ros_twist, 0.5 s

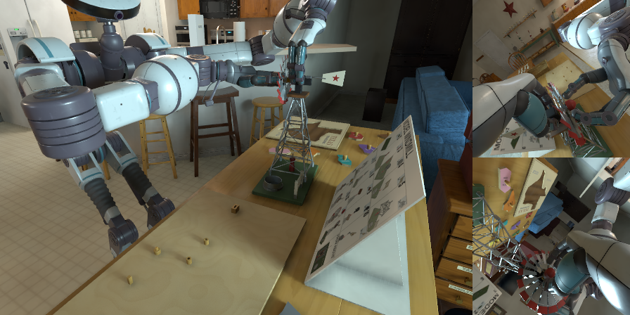R 659 250 328, 98 21 2, -21 97 -14, 36, tips 21 30 153, 34 86 154, 9 86 154. L 723 261 339, 2 -6 -100, -21 98 -6, 21, tips 21 -36 153, 29 -77 154, 6 -78 155. Camera 1108 -537 491, -56 71 -44, 79 61 -2

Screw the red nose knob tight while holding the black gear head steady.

right_twist: {linear: {x: -0.001, y: 0.000, z: -0.005}, angular: {x: -1.89, y: -0.43, z: 0.01}}
right_gripper: {position: 0.035}
right_thumb: {thumb_x: 0.000, thumb_y: 0.000, thumb_z: 0.000}
right_index: {index_x: 0.000, index_y: 0.000, index_z: 0.000}
right_middle: {middle_x: 0.000, middle_y: 0.000, middle_z: 0.000}
left_twist: {linear: {x: 0.000, y: 0.000, z: 0.000}, angular: {x: 0.00, y: 0.00, z: 0.00}}
left_gripper: {position: 0.006}
left_thumb: {thumb_x: 0.000, thumb_y: 0.000, thumb_z: 0.000}
left_index: {index_x: 0.000, index_y: -0.001, index_z: 0.003}
left_middle: {middle_x: 0.000, middle_y: 0.000, middle_z: 0.000}
